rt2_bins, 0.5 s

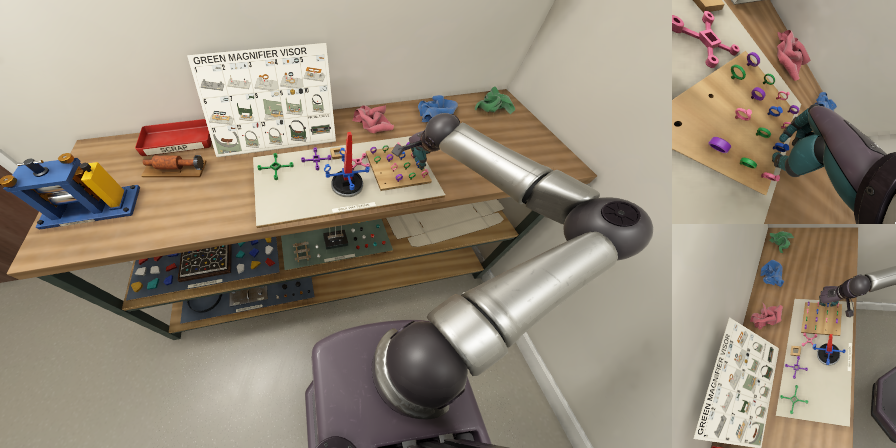R 632 -206 44, 2 -27 -96, 100 8 0, 10, tips 15 29 124, 15 64 126, 6 44 74, -10 40 66, -22 39 60. Base. Camera 14 142 642, 57 -8 -82, -13 -99 0

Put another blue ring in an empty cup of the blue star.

0 128 128 128 128 128 128 255 128 134 128 129 120 128 128 128 128 128 128 128 128 128 128 128 128 128
